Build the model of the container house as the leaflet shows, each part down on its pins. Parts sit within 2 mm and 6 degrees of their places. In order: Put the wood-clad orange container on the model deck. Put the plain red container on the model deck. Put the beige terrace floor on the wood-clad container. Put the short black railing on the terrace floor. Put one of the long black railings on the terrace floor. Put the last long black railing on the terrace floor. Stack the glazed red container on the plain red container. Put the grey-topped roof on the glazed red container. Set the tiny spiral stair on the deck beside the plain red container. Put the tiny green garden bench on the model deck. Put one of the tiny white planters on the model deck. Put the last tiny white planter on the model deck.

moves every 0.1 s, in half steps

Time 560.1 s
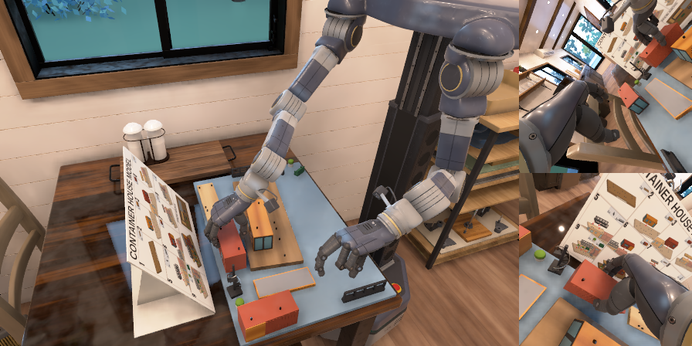C537 R481670403500600500405500468051t515513624i524578626m506578625r490543556l478542551e524619489 L544652363469590470592536513068t516495625i524412626m506412626r490460566l478461559e631646432

R503450514500482500500e480500525
R505442521500470500500
R507444528500458500500
R508450532500450500500
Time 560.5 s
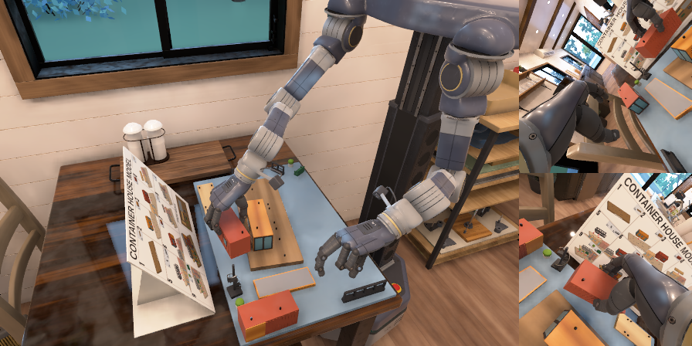C537 R482659407500600500414500448051t515513624i524578626m506578626r490543556l478542551e520620497 L544652363469590470592536513068t516495625i524412626m506412626r490460566l478461559e631646432

R508458535500446500500
R510466534500446500500
R508470535500446500500
R508472535500446500500
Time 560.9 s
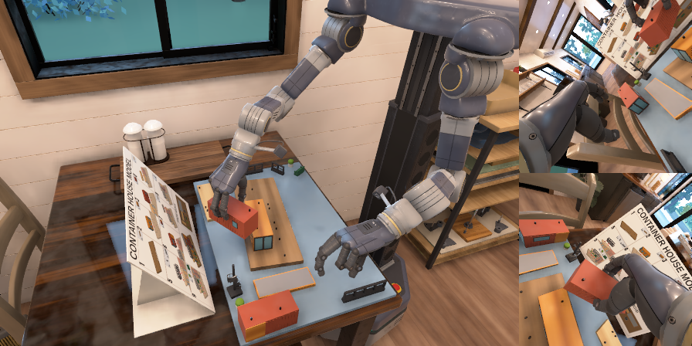C537 R484652414500600500442500419051t515513624i524578626m506578626r490543556l478542551e517623508 L544652363469590470592536513068t516495625i524412626m506412626r490460566l478461559e631646432

R509474538500446500500e482496538
R510476539500446500500e482492535
R510478539500446500500e484492529
R510478539500446500500e485490525
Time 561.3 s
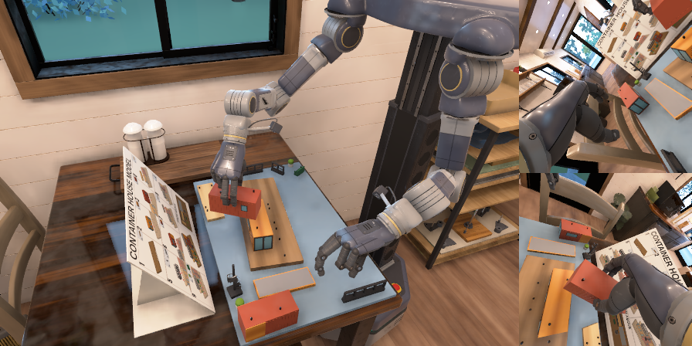C537 R485647422499600500479500402051t515513624i524578626m506578626r490543556l478542551e514622516 L544652363469590470592536513068t516495625i524412626m506412626r490460566l478461559e631646432

R510480542500446500500
R510482542500446500500
R510484542500446500500
R510484542501446501500
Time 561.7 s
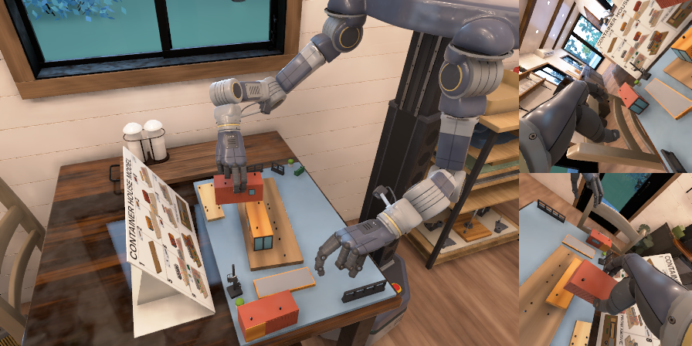C537 R487643431499600499520499402051t515513624i524578626m506578626r490543556l478542551e511620520 L544652363469590470592536513068t516495625i524412626m506412626r490460566l478461559e631646432

R512486543501446501500
R513486542500446500500
R512488543500446500500
R512490543500446500500
